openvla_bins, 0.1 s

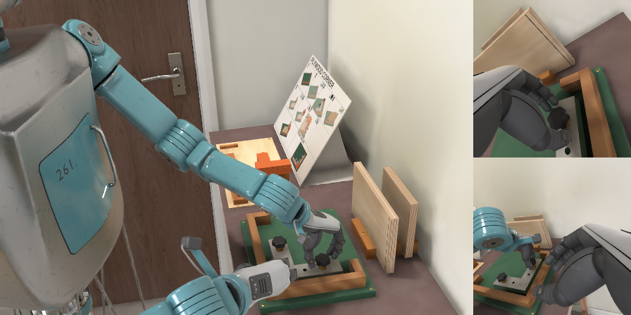R 40 191 886, -6 10 99, 99 -13 7, 34, tips 15 22 125, 21 71 125, 4 71 125. L 186 216 1120, 7 87 49, -84 32 -43, 41, tips 14 -19 124, 21 -75 125, 4 -75 125. Base. Camera 816, -8 -86 -50

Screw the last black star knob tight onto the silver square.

128 128 128 128 128 128 89 128 128 128 128 128 128 128 128 128 128 128 128 128 128 128 106 128 126 128 128 130 128 128 130 128 128 128 128
